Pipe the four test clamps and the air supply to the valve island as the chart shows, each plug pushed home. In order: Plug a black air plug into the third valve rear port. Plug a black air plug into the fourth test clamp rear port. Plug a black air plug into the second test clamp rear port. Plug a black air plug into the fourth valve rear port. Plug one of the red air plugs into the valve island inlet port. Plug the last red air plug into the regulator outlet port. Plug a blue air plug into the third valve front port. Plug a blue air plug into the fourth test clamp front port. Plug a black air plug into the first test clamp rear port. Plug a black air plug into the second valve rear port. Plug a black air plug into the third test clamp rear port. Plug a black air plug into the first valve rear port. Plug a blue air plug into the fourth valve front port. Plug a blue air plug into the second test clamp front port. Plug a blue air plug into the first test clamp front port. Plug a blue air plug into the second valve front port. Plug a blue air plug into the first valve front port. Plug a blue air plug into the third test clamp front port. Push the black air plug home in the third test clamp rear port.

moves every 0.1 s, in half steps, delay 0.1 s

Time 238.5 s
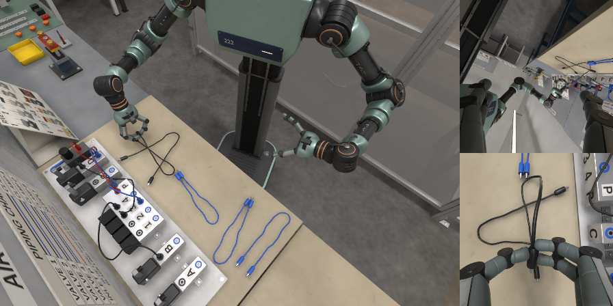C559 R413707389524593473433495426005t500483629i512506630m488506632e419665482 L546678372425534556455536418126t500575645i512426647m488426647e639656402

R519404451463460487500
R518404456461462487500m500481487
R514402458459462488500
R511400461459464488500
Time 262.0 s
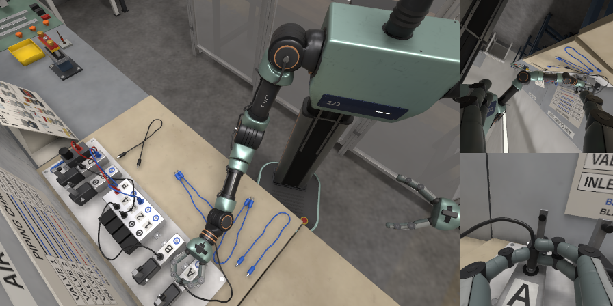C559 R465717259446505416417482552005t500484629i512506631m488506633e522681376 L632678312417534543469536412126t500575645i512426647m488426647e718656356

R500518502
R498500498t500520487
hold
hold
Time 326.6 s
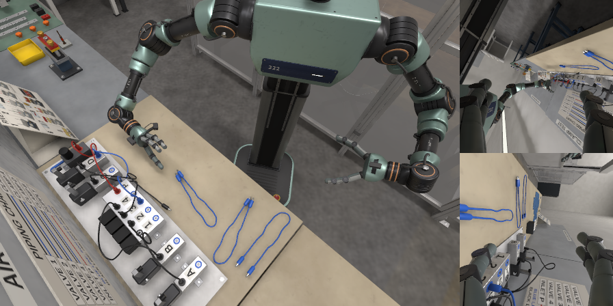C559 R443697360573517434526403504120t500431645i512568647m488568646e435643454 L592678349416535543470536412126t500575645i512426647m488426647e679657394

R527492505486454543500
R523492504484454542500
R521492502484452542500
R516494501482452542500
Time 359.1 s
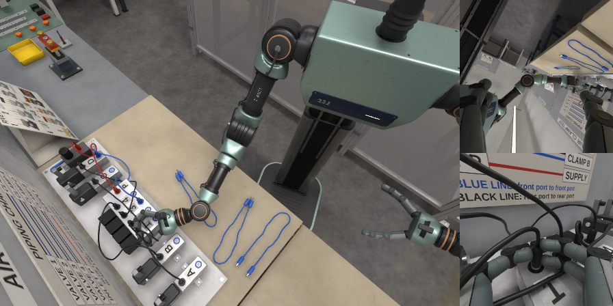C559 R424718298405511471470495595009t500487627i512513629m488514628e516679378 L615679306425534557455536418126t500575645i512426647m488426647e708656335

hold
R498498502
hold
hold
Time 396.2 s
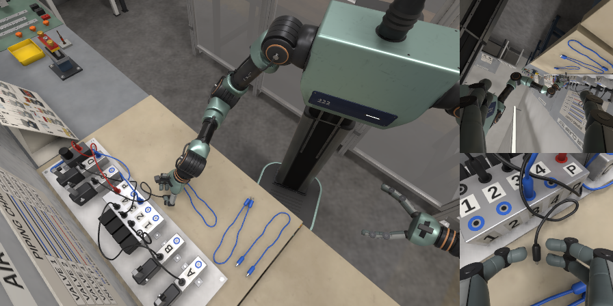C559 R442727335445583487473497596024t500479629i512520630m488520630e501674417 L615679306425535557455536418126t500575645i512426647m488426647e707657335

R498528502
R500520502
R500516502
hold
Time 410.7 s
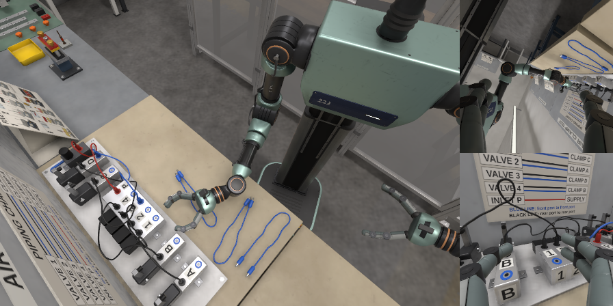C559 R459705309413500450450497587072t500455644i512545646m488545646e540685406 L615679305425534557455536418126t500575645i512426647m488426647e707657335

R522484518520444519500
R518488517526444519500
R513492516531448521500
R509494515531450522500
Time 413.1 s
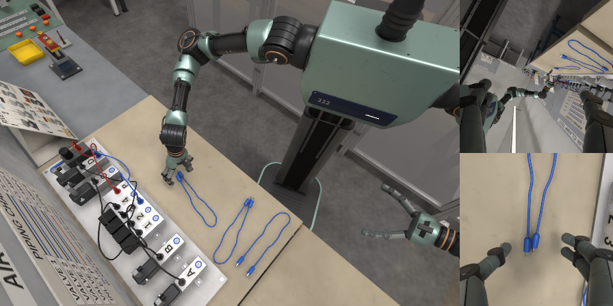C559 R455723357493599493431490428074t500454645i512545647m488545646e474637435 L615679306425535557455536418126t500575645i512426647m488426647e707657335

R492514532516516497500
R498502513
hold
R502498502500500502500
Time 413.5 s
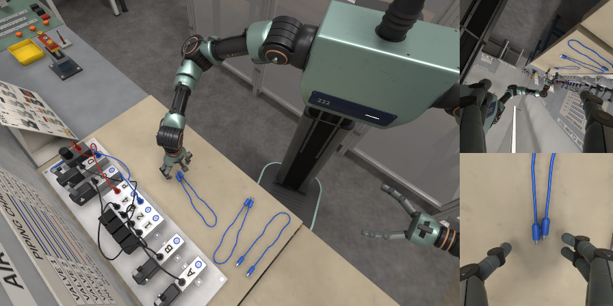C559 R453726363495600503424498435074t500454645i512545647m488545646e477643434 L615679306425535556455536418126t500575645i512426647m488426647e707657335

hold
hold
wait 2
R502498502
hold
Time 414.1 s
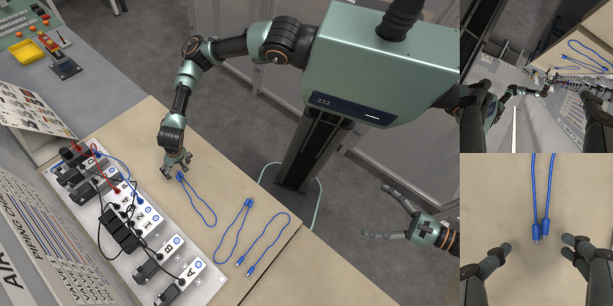C559 R453726363494600503424498435074t500454645i512545647m488545646e477643434 L615679306425535557455536418126t500575645i512426647m488426647e707657335

R502498502
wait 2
R518502509503502493500
R535508513508504486500
R540514517509504484500
R535516513507504484500
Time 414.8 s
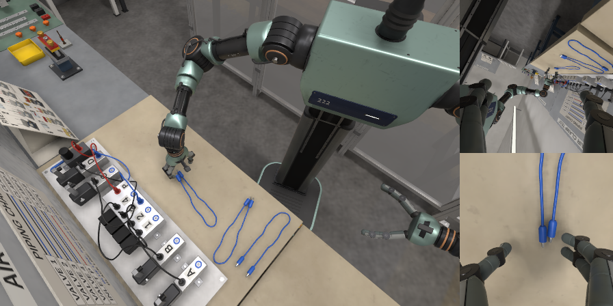C559 R456727364499600506423503436074t500454645i512545647m488545646e478644434 L615679306425535557455536418126t500575645i512426647m488426647e707657335

R522514510
R511510504501502496500
R505508505
R505504505
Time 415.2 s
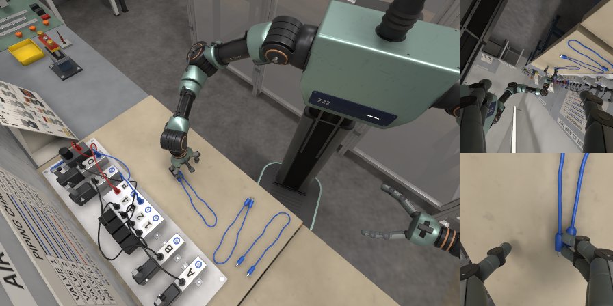C559 R462730366506599509422511438074t500454645i512545647m488545646e481649434 L615679306425535557455536418126t500575645i512426647m488426647e707657335

R505506507
R508510509
R508514509
R508516511
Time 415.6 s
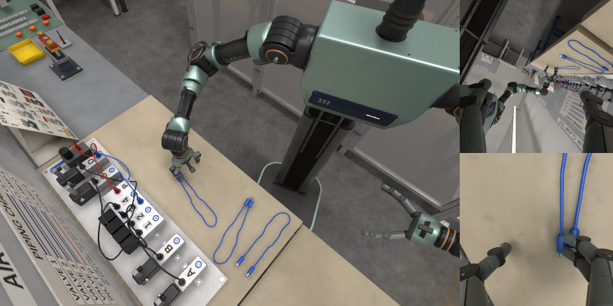C559 R462731367505599509422510438076t500454645i512547646m488547646e481649434 L615679306425534557455536418126t500575645i512426647m488426647e707657335

R513516514i500497501m500497501
R518514519i500495501m500495501
R523512522i500493501
R523514522t500503497m500492501
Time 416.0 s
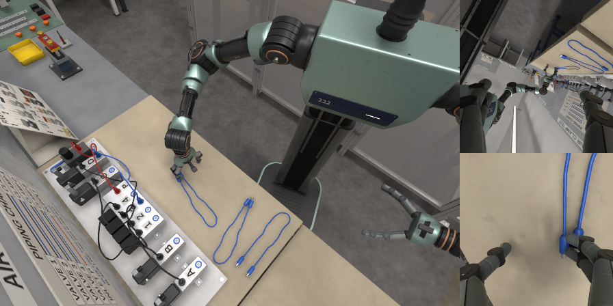C559 R463731367503600507422507438080t500454645i512551646m488551646e481648436 L615679306425534557455536418126t500575645i512426647m488426647e707657335

R516518517503500493500t500502500i500494501m500494501
R502522510503500495500t500504501i500494501m500492502
R497526507503500495500m500492502
R497526507i500494501
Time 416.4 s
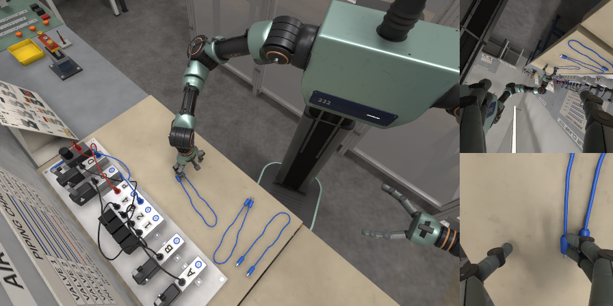C559 R465732368501600506422505437078t500456645i512550646m488552645e481646437 L615679306425534557455536418126t500575645i512426647m488426647e707657335

R495526507503502495500t500501500
R496526509503502495500t500502500i500494501m500490502
R496526509503502495500
R496526509504500497500t500504499i500494502m500491501
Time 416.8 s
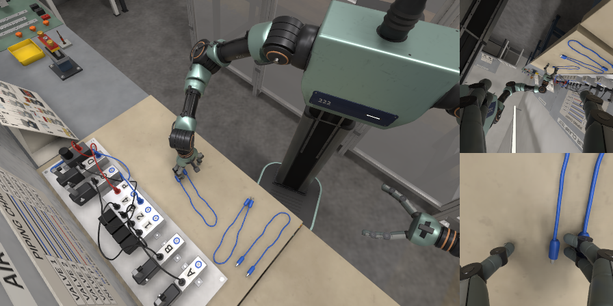C559 R464734367500600504422503437072t500459646i512547645m488549646e483649437 L615679306425534557455536418126t500575645i512426647m488426647e707657335

R495528507504500497500t500505498i500494501
R493528507t500506497i500493501m500491500
R493528505503502495500t500506497i500493501m500491500
R493528507504502497500t500506497i500493501m500491500
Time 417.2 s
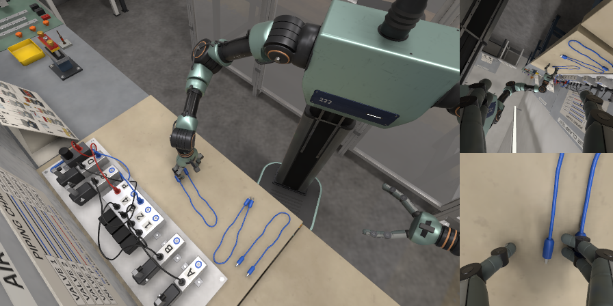C559 R463734367498600502422500437064t500462644i512543645m488545646e483649437 L616679306425534556455536418126t500575645i512426647m488426647e707657335

R493528507t500505497i500493501m500491500
R493526507506500497500t500506498i500493501m500491500
R496526509t500505498i500494501m500492500
Rt500504498i500495501m500493499
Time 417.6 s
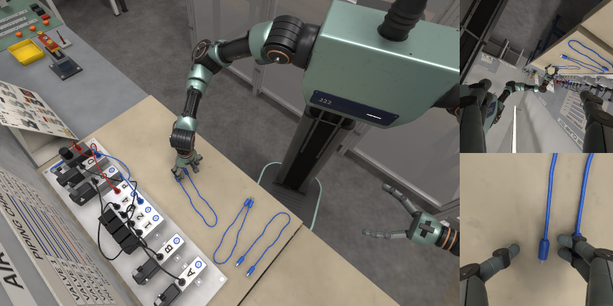C559 R462735365496600500422497437053t500468640i512537644m488539644e483650437 L616679306425534556455536418126t500575645i512426647m488426647e707657335

Rt500503498i500495501m500493499
Rt500503498i500495500m500493499
Rt500503499i500495501m500493500
Rt500503499i500494501m500493500
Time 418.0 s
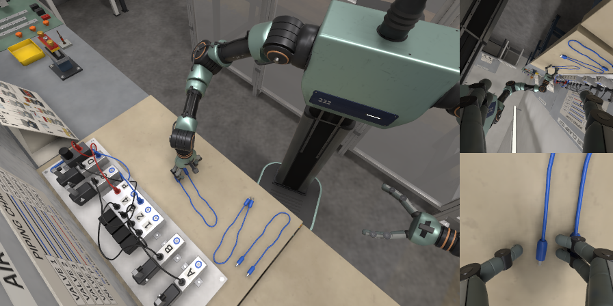C559 R461735365495600500423496437046t500473638i512535642m488536643e484650437 L615679306425534556455536418126t500575645i512426647m488426647e707657335

Rt500503499i500494501m500493500
Rt500503498i500493500m500492499
Ri500492500m500492499
R500522512507506496500t500502498m500493499
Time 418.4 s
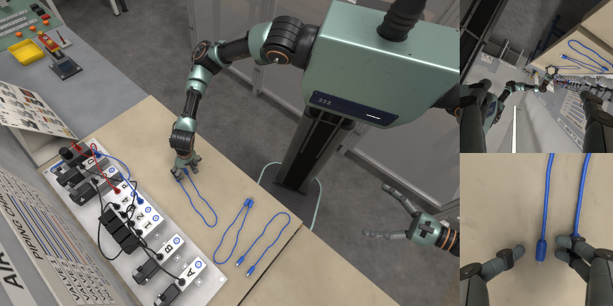C559 R461735365495600500422496437041t500476636i512535641m488533642e484650437 L615679306425534556455536418126t500575645i512426647m488426647e707657335

R498524511508514498500t500502499i500491501m500494500
R498522511t500502499i500491501m500495500
Rt500502499i500492501m500495500
Rt500502498m500495499
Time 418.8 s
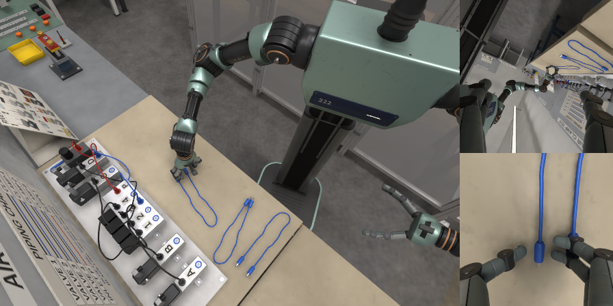C559 R461736364494600501419495441034t500478635i512531640m488528640e485652436 L615679305425534557455536418126t500575645i512426647m488426647e707657335

Rt500502498i500493500
R496500503500500500500t500502498i500492500m500496499
R498500502t500502499m500497499
Rt500502498i500495499m500497498
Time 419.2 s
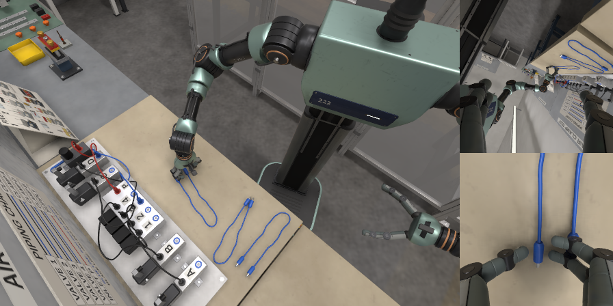C559 R460736364494600500419495441027t500481632i512526639m488524639e485652436 L615679305425534557455536418126t500575645i512426647m488426647e707657335

Ri500496498m500497497
Rt500507493i500486485m500487485
Rt500491500i500504491m500504493
Rt500490501i500507496
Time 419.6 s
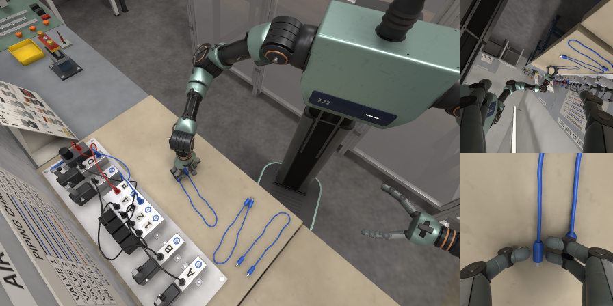C559 R460736364494600500419495441016t500484629i512518635m488518634e485652436 L615679306425535557455536418126t500575645i512426647m488426647e707657335

Rt500489502
hold
hold
R502500500504510499500t500504500i500498500m500498500
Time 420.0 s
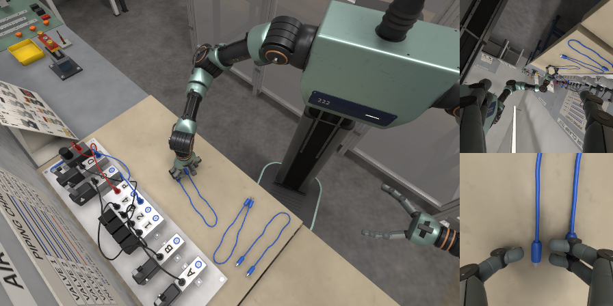C559 R460736364494600501419496441033t500474629i512524630m488524630e485653436 L615679306425535557455536418126t500575645i512426647m488426647e707657335

R501500496508518498500t500506500i500499500m500499500
R501500496506514501500t500511497i500494498m500495498
R502500502t500500499i500499500m500499500
R509500506t500504497i500494498m500494498
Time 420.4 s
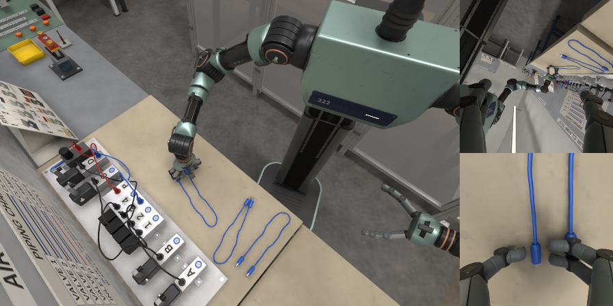C559 R460736363495600505414498448026t500480629i512523630m488523630e487656433 L615679306425535556455536418126t500575645i512426647m488426647e707657335

R514500511t500509495i500490496m500490496
R517500513t500512494i500489495m500489495
R519500513t500495503i500503502m500502502
R518500511
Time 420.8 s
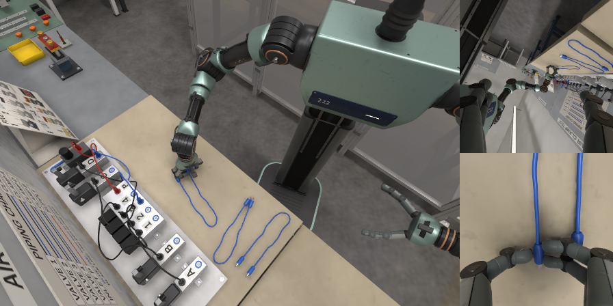C559 R463737365494600505414498448008t500489624i512513627m488514626e487655435 L615679306425535557455536418126t500575645i512426647m488426647e707657335

R516498509m500507504
R507498505t500496502
R496498499
hold
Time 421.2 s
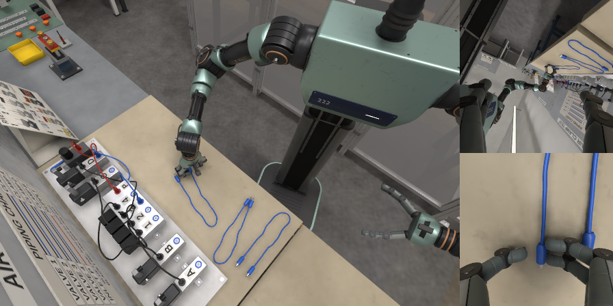C559 R465737367494600505414497448023t500479629i512520630m488520630e488654437 L615679306425535557455536418126t500575645i512426647m488426647e707657335

R498500500
R500500502
hold
R500498500
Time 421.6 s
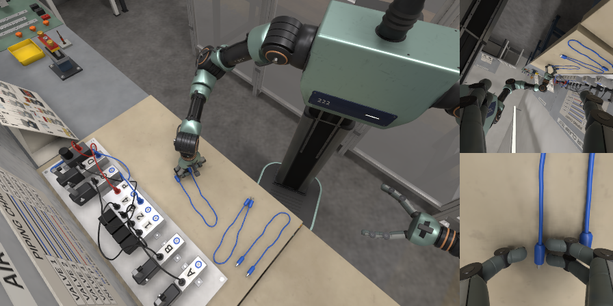C559 R464737366494600505414498448024t500479629i512520630m488520630e487655437 L615679306425535557455536418126t500575645i512426647m488426647e707657335

R496500499500508500500
R491504498500516500500
R493508497498514500500
R498512500
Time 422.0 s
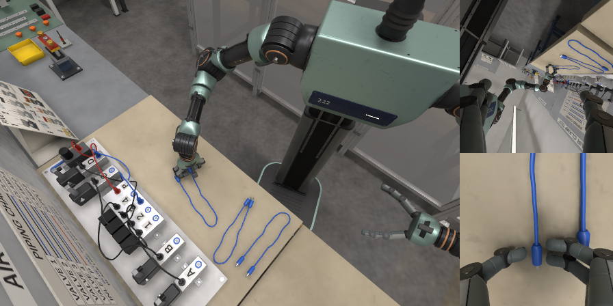C559 R463738366495600506411498455024t500479629i512520630m488520630e488656436 L615679306425535557455536418126t500575645i512426647m488426647e707657335

hold
R502504502i500500501
Rt500499501
Rt500505501i500497501m500496500
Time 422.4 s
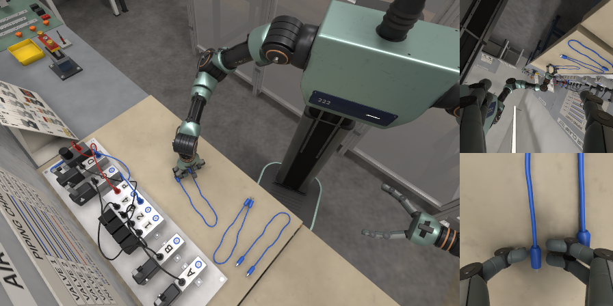C559 R463738365494600505410497456023t500480628i512520630m488520630e489657435 L615679306425535557455536418126t500575645i512426647m488426647e707657335

Ri500496501
Rt500504501i500496501m500495500
Rt500502501i500496501m500495500
Rt500502501i500496501m500495500
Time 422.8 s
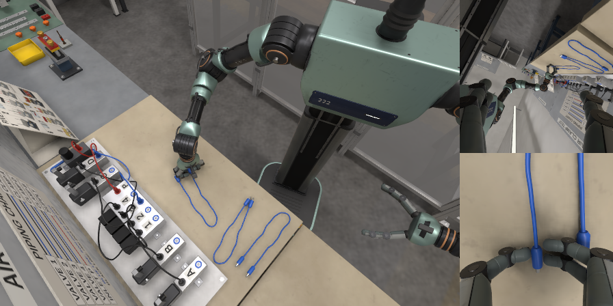C559 R463738365494600505410497456014t500484629i512516630m488516630e489657435 L615679306425534557455536418126t500575645i512426647m488426647e707657335

Ri500496501m500495500
Rt500497501i500496501m500501500
Ri500496501
Rt500502499i500499500m500497499
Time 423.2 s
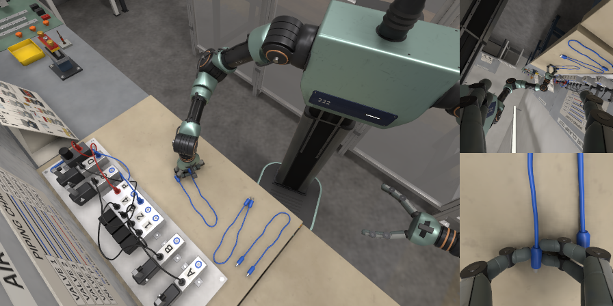C559 R463738365494600505411497455011t500484629i512512630m488514631e489657435 L615679306425534556455536418126t500575645i512426647m488426647e707657335

Rt500510495i500494497m500490496
Rt500517490i500490494m500485492
Rt500518489i500487492m500484491
Ri500486493
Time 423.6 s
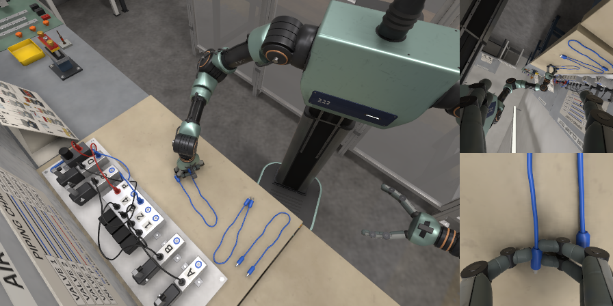C559 R463739365494600505410497456006t500488627i512510629m488512630e489657435 L615679306425535557455536418126t500575645i512426647m488426647e707657335

Rt500514491
Rt500514492m500484491
hold
hold
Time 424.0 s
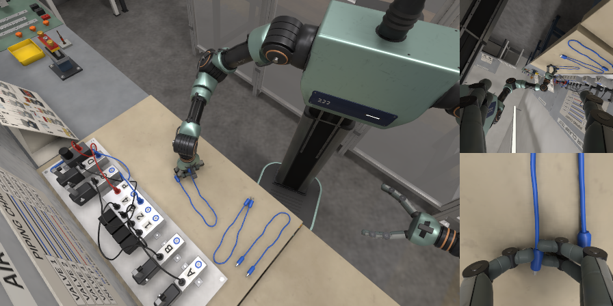C559 R463739365494600505410497456004t500489626i512509629m488512630e489657435 L615679306425535557455536418126t500575645i512426647m488426647e707657335

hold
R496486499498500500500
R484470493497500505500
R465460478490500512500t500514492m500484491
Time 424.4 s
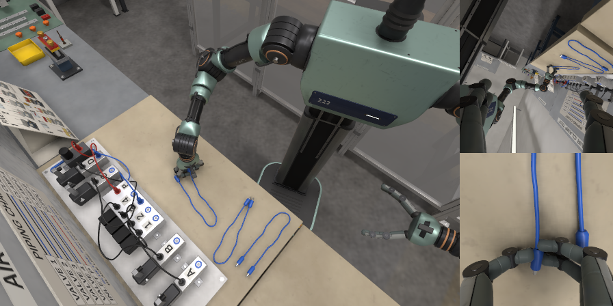C559 R462737365494600504410496456004t500489626i512509629m488512631e488656435 L615679306425535557455536418126t500575645i512426647m488426647e707657335

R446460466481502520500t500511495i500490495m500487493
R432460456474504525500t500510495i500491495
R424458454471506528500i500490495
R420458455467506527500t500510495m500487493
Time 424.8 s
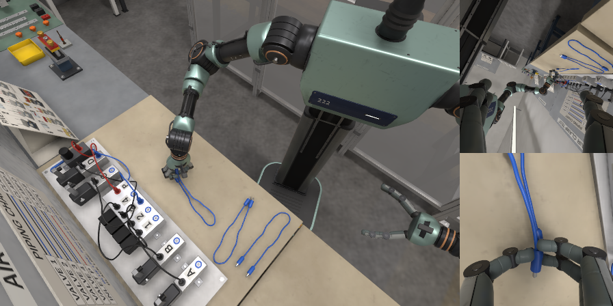C559 R450729357479597491412477459003t500490627i512508629m488511631e482649436 L615679306425535557455536418126t500575645i512426647m488426647e707657335

R418458455460506526500
R416460455452506524500t500512493i500489493m500485491
R416460457447506521500t500514491i500487492m500483489
R425464462441506512500t500516490i500486491m500481488
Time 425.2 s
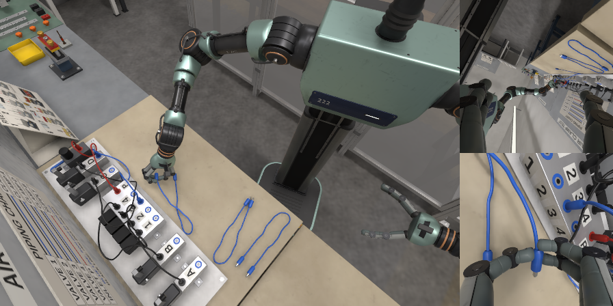C559 R432720346462585464416452475003t500490627i512508630m488512632e475638436 L615679306425535557455536418126t500575645i512426647m488426647e707657335

R439470467437506502500
R453480477438506494500
R464484485441508489500
R478490492455508490500
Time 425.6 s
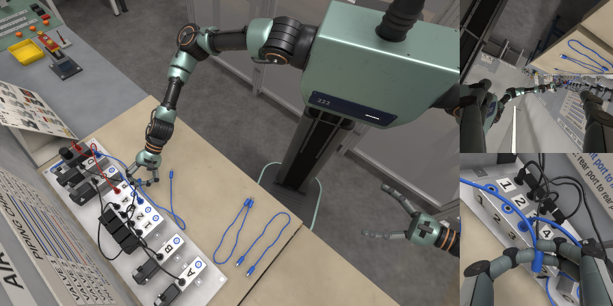C559 R420714338459563434415447501002t500490627i512507629m488512632e474634437 L615679306425535557455536418126t500575645i512426647m488426647e707657335

R487494496470506494500
R493496495478504494500
R497498496482504493500
R495498497485502495500
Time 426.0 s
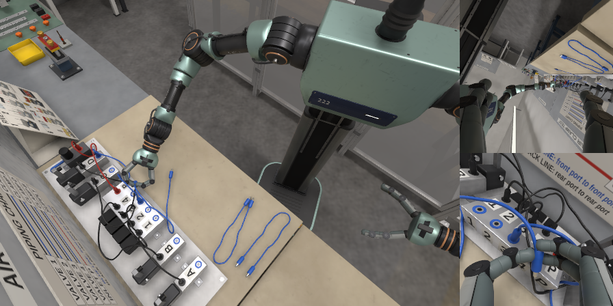C559 R417713337460550423413454515002t500490627i512507629m488512632e477640438 L615679306425535557455536418126t500575645i512426647m488426647e707657335

R493498497483502495500
R491496498478504492500
R491496494462506485500
R490494490449508481500
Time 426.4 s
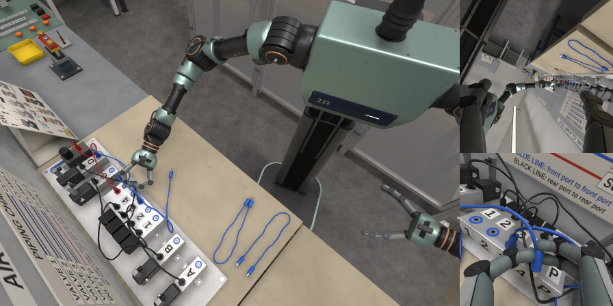C559 R415712336461540417411462524002t500490627i512507629m488512632e480645437 L615679306425535556455536418126t500575645i512426647m488426647e707657335

R490496492449506479500
R491496494453504481500
R493496493460502483500
R497498494469502488500
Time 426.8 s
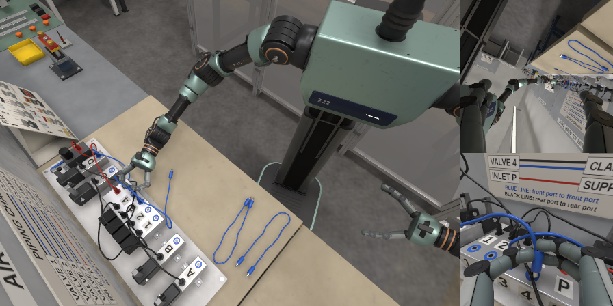C559 R413711333462516409408486536002t500490627i512507629m488512632e486657431 L615679306425535556455536418126t500575645i512426647m488426647e707657335

R500498498482500493500
hold
hold
hold
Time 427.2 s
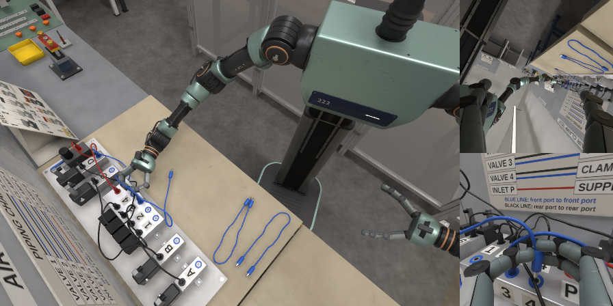C559 R413711333462507408407495537002t500490627i512507629m488512632e488661426 L615679306425535556455536418126t500575645i512426647m488426647e707657335

hold
hold
hold
hold
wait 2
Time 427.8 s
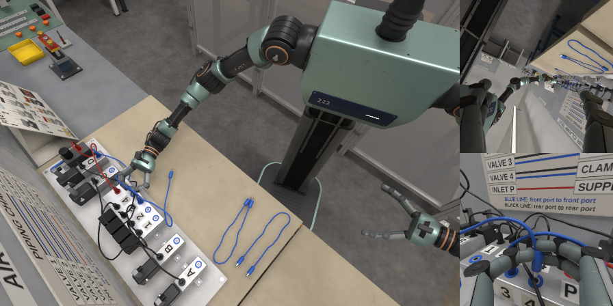C559 R413711333462508408407494537002t500490627i512507629m488512632e488661426 L615679306425535556455536418126t500575645i512426647m488426647e707657335

hold
hold
hold
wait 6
R498502502493502507500
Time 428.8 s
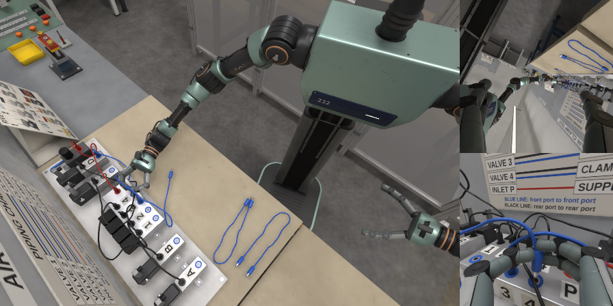C559 R413711333462507408407494537003t500490627i512507630m488512632e488661426 L615679306425535557455536418126t500575645i512426647m488426647e707657335

R496504503487502517500
R496508501484502523500
R496506499486502523500
R498504500
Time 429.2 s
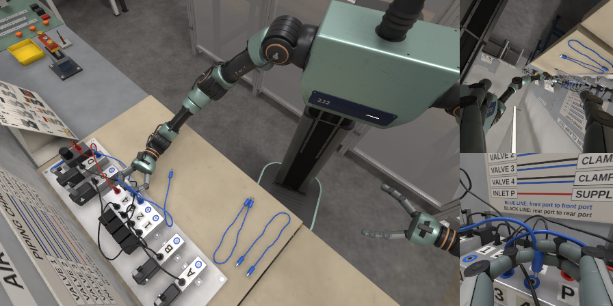C559 R412712333461497408409488539003t500490627i512507630m488512632e489666419 L615679306425535556455536418126t500575645i512426647m488426647e707657335

R500498502497500505500
hold
hold
hold
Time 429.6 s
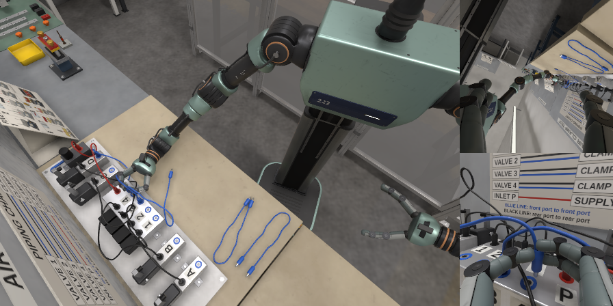C559 R412712333461491408410484540002t500490627i512507630m488512632e490667413 L615679306425535557455536418126t500575645i512426647m488426647e707657335

R500502500
R500504500
R502504502
R502502502
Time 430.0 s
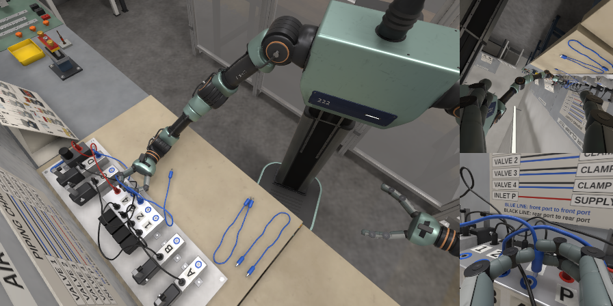C559 R411713332461491408410484540002t500490627i512507629m488512632e490667412 L615679306425535557455536418126t500575645i512426647m488426647e707657335

R500504502
R500504502
R502504502
R502504502
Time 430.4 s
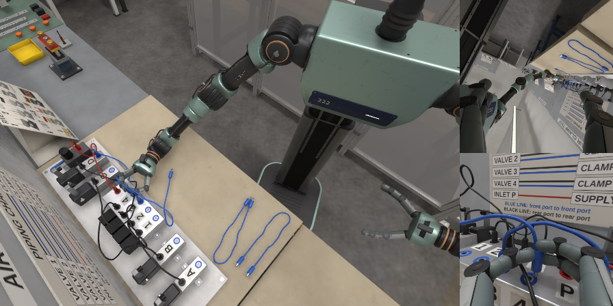C559 R411714333461491408410484540002t500490627i512507629m488512632e490668410 L615679306425535556455536418126t500575645i512426647m488426647e707657335

R500504502
R502498502
hold
R500498502
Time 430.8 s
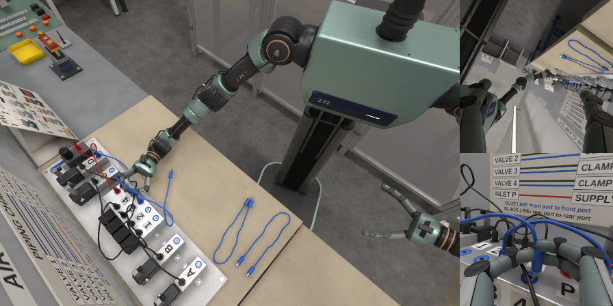C559 R412714333461491408410484540002t500490627i512507629m488512632e490668410 L615679306425535557455536418126t500575645i512426647m488426647e707657335

hold
hold
hold
R502496502502500498500t500514492i500488493m500482490
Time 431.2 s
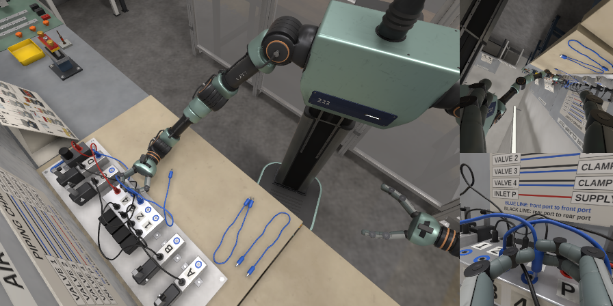C559 R412714333461491408410484540002t500490627i512507629m488512632e490668410 L615679306425535557455536418126t500575645i512426647m488426647e707657335

R504494499t500511495i500491495m500485492
R512494498
R520496496t500511494
R524498495
